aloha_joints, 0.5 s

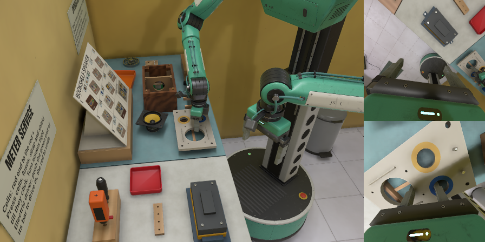R joints 26 32 -72 91 36 -73 -69, 416 -150 40, -1 0 -100, -78 -63 1, 50. L joints 54 52 -64 105 68 -92 48, 550 291 333, 0 0 -100, 0 -100 0, 110. Torso joints 929. Base. Camera 1097 652 963, -45 -61 -65, -80 60 -1
[0.935, 0.905, -1.122, 1.838, 1.189, -1.597, 0.840, 1.00, 0.450, 0.555, -1.264, 1.596, 0.627, -1.266, -1.212, 0.45, 0.929, 0.000, 0.000, 0.000]

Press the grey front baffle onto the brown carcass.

[0.935, 0.906, -1.122, 1.839, 1.189, -1.597, 0.842, 1.00, 0.498, 0.711, -1.205, 1.886, 0.719, -1.430, -1.170, 0.36, 0.929, 0.000, 0.000, 0.000]
